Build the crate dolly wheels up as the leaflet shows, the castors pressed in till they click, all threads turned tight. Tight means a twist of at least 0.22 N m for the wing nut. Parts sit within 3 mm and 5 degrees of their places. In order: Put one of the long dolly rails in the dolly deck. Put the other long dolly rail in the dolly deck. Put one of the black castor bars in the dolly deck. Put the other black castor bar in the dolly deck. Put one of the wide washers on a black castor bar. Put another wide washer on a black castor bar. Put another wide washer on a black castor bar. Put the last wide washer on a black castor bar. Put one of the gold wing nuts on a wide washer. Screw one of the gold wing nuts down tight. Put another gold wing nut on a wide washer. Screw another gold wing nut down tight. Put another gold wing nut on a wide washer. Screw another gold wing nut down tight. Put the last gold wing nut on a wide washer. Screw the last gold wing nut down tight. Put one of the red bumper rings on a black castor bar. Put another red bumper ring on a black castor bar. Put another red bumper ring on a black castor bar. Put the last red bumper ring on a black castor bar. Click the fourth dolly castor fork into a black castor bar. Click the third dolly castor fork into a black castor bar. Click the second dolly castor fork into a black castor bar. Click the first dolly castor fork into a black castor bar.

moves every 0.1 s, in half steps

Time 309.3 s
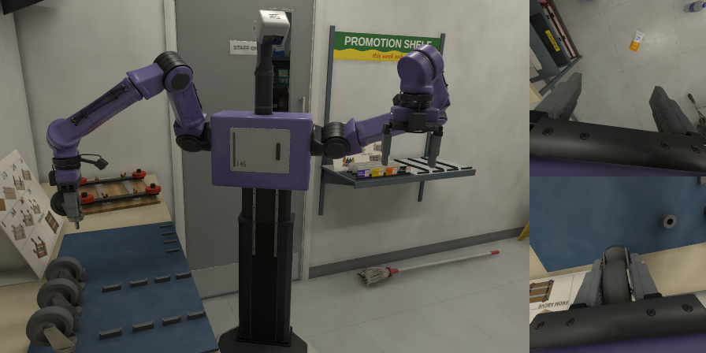C515 R366595493500600499535499406035e433498521 L584549460500600500599500488094e621525528

R426484657503504500500
R426488657501504502500
R426492660501504502500e439482542
R426496660501504502500e431486542
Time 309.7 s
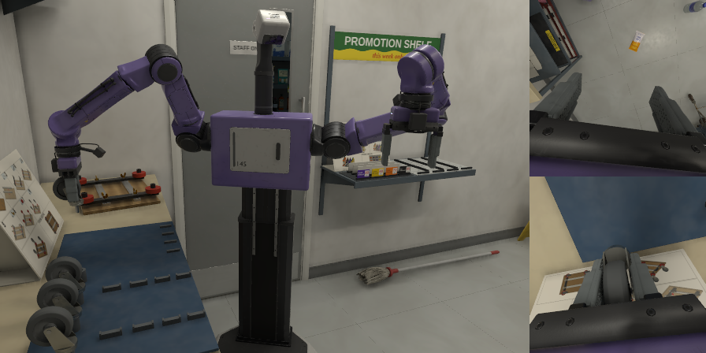C515 R354593518500600499533499405035e425493528 L584549460500600500599500488094e621525528

R426498660501506502500e426492542
R426498660e421496548
R426500660503504500500
R425500661503504500500
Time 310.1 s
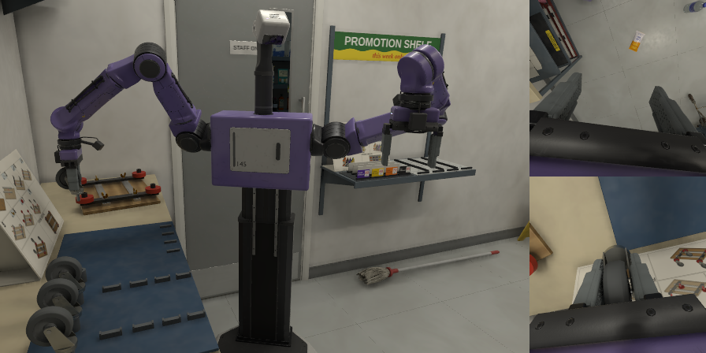C515 R342593542500600499530499405035e413492535 L584549460500600500599500488094e621525528

R425500661503504500500
R425500661501504502500
R426500660501504502500e413530555
R426502660501504502500e412542548
